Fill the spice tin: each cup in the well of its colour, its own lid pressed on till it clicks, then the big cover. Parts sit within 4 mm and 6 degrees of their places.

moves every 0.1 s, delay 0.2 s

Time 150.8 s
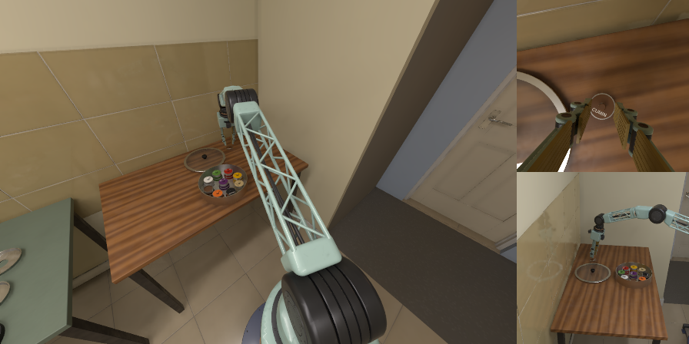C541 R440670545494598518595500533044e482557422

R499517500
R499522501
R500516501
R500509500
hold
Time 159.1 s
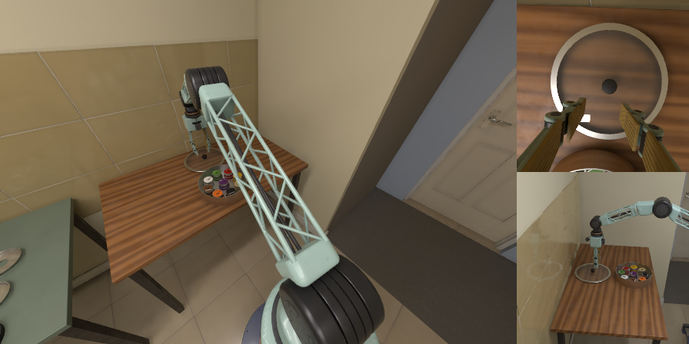C541 R402660502501600498583500556066e457542405

R497512507
R498505502502499501500
hold
R500500500501500501500
hold
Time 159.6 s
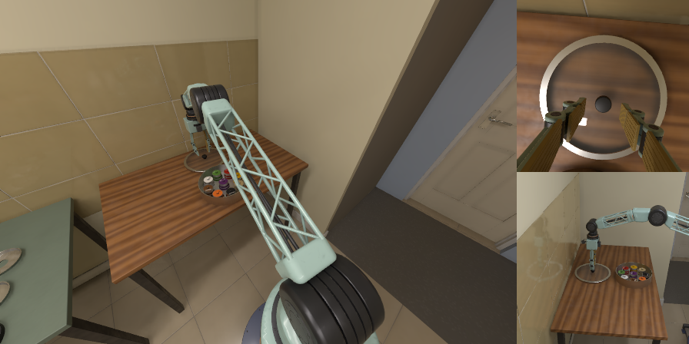C541 R400665506501600499581500558066e456550408

hold
R500505501
R500512501
R500519501
R500520500
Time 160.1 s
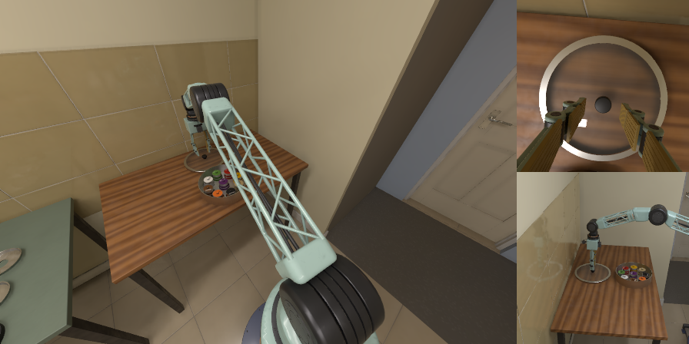C541 R400667507500600500582500558066e456549408

R500517500
R500512500
R500506500
hold
hold
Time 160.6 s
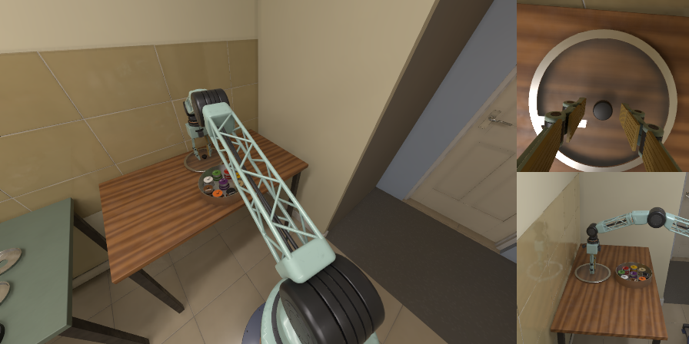C541 R400676507500600500582500558066e456554409

R500500500500500500460
R500501500500500500460
R500500500500500500460
R500500500500500500460
R500500500500500500470
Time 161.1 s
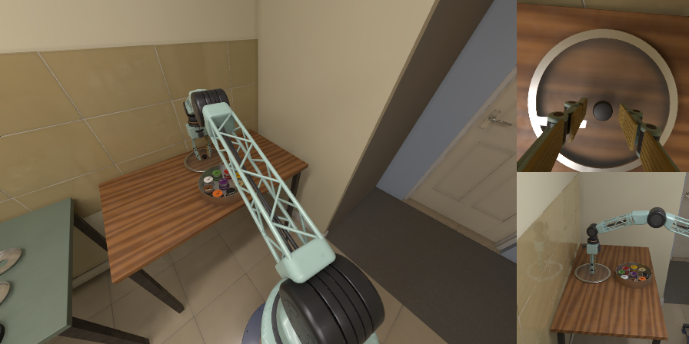C541 R400676507500600500582500558048e456554409

hold
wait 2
R500492500
R500481500
R501464498
R503454495
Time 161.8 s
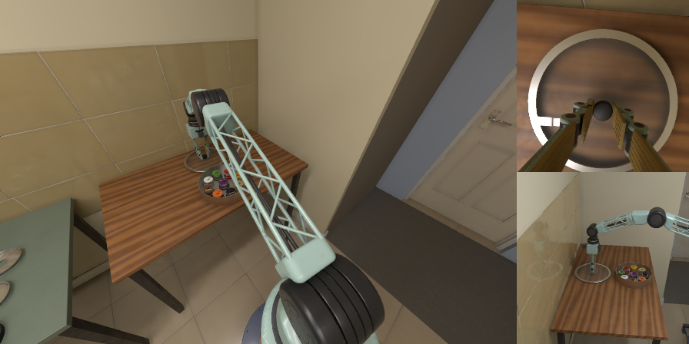C541 R400675506500600500582500558035e456554409

R510458485
R517469475
R523484466
R527492460
R529497456
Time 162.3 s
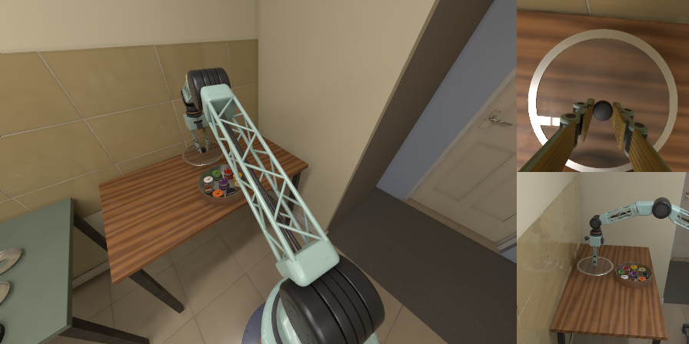C541 R405657499499600502582500558035e461527400

R530497454
R531497453
R531498453
R531498453
R531498453
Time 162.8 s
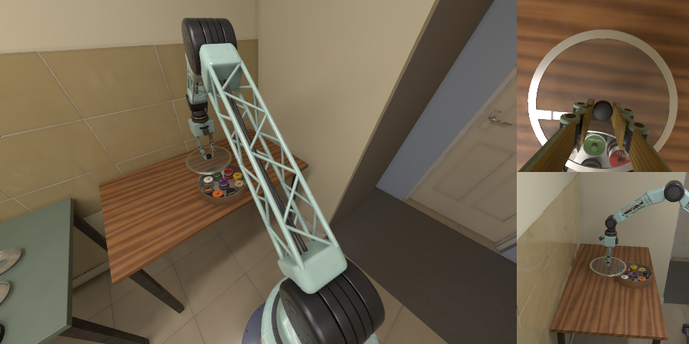C541 R421656475498600503582500558035e470501388

R532498454
R531498454
R530498455
R528499458
R522499467
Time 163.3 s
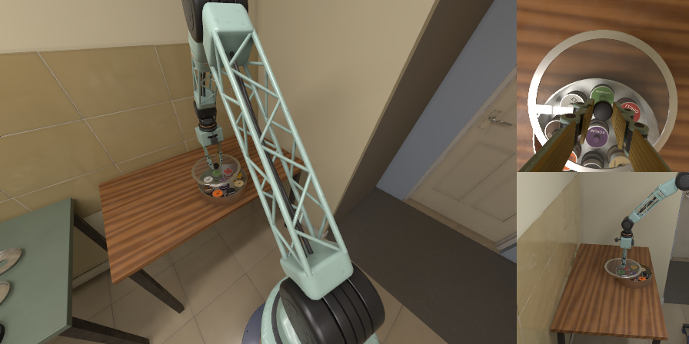C541 R437656451498600502582500558035e478484376

R515499477
R508499488
hold
hold
hold
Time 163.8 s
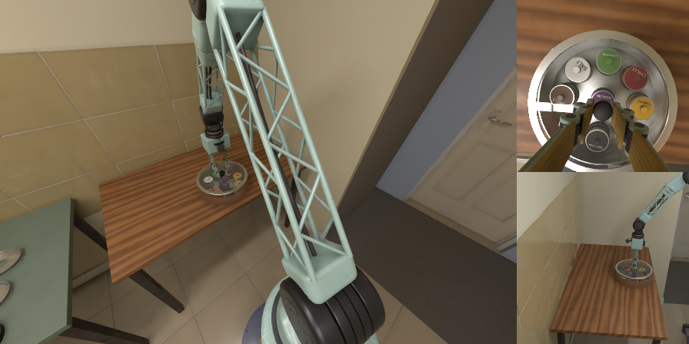C541 R446656437500600500582500558035e481479372

hold
hold
R500504499
R500510500
R500512501
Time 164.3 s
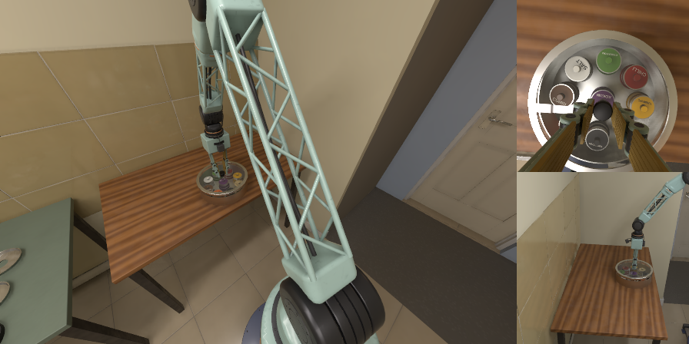C541 R446656438500600500582500558035e481480372

R500510500
R500508500
R500507500
R500504500
hold
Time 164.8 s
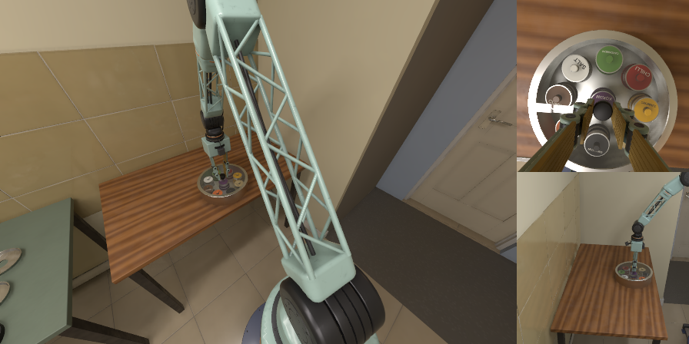C541 R446662438500600500582500558035e479483375

hold
R500502500500500500520
R500500500
hold
hold
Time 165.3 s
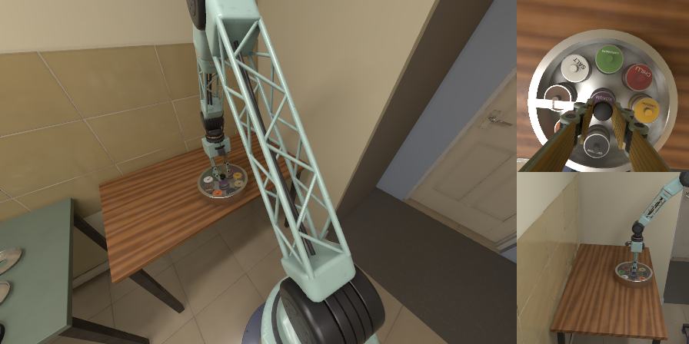C541 R446662438500600500582500558041e479483375

hold
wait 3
R500493500500500500540
R500484500500500500540
R500471499500500500540
R501462498500500500540
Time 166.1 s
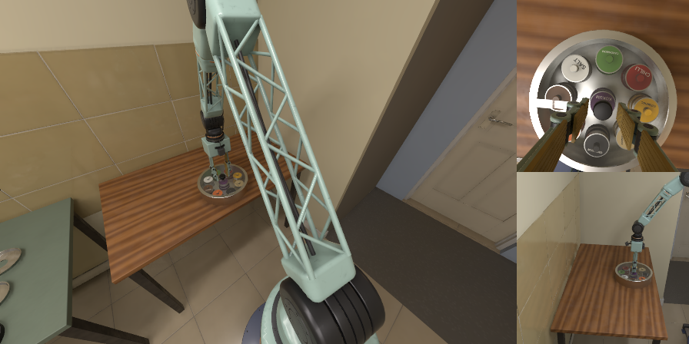C541 R446659438500600500582500558056e480481374

R504455495500500500540
R508453491499500499539
R513457484
R518463477
R523473471499500500500
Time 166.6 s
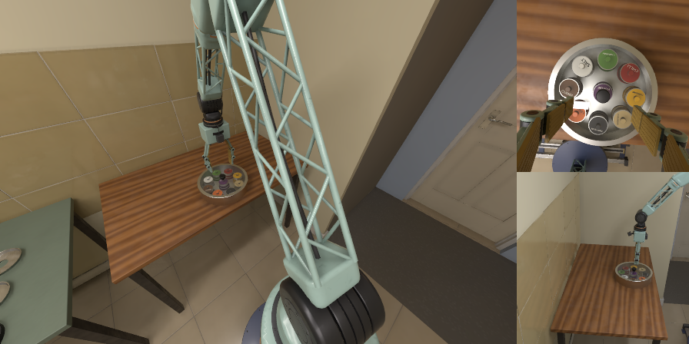C541 R449637434500600501582500558120e488468360

R524484470
R520493476
R514497483
R507500491
hold
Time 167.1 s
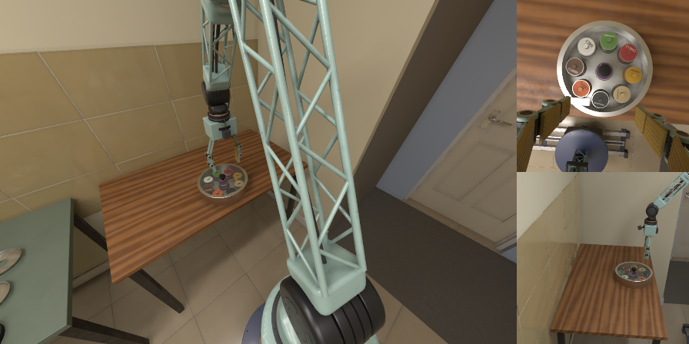C541 R459628421499600501582500558120e496458348

hold
hold
hold
hold
hold
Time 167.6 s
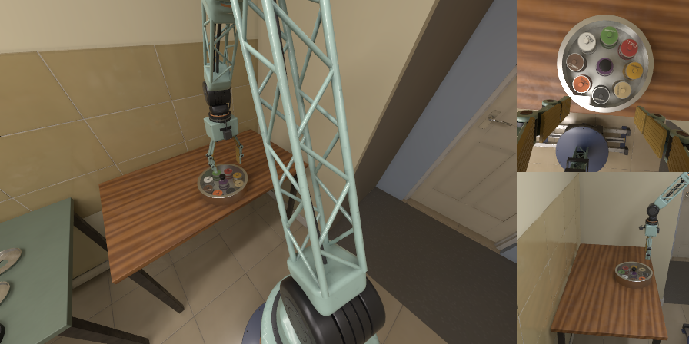C541 R460628420500600500582500558120e496458348

hold
hold
hold
hold
hold
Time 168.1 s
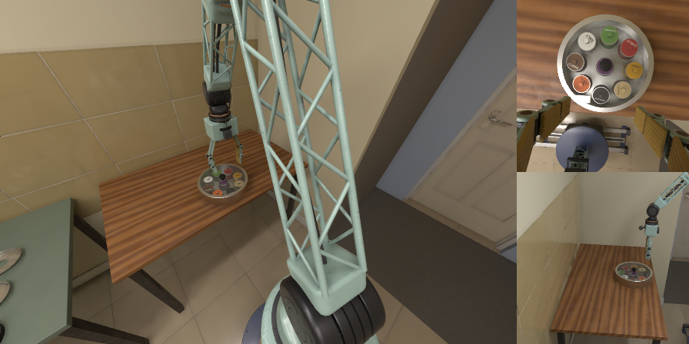C541 R460628420500600500582500558120e496458348

hold
hold
hold
hold
hold
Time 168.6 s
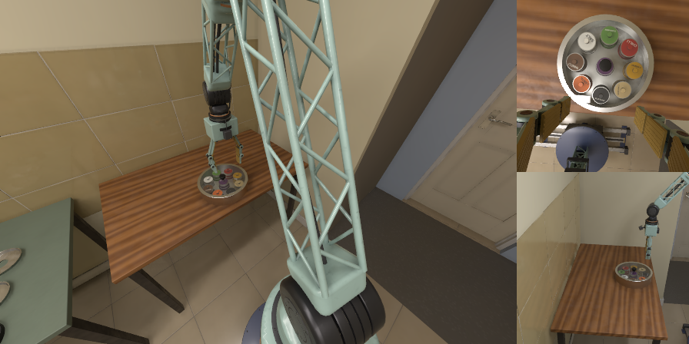C541 R460628420500600500582500558120e496458348

done
